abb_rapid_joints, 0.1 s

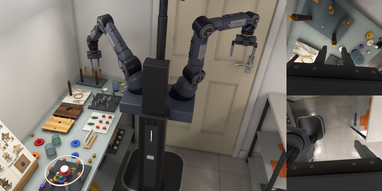R joints 47 -23 -5 95 -14 93 -55, 150 -468 509, 0 0 -100, 0 -100 0, 110. L joints 42 33 -12 81 -8 51 -20, 365 589 195, 0 0 -100, 45 -89 0, 40. Torso joints 582. Base. Camera -1380 -196 1165, 81 18 -56, 22 -97 2
T_ROB_R: MoveAbsJ [47.3,-23.4,-4.9,94.6,-14.2,92.6,-54.7], vmax, fine, tool0;
T_ROB_R: g_MoveTo 110.0;
T_ROB_L: MoveAbsJ [41.7,33.1,-11.9,81.4,-7.6,50.6,-20.2], vmax, fine, tool0;
T_ROB_L: g_MoveTo 39.8;
Set_torso [582.5];
Set_base [0.0,0.0,0.0];

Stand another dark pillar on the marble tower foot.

T_ROB_L: MoveAbsJ [42.5,35.3,-11.8,81.8,-7.3,47.6,-20.5], vmax, fine, tool0;
Set_base [0.1,-0.1,0.0];
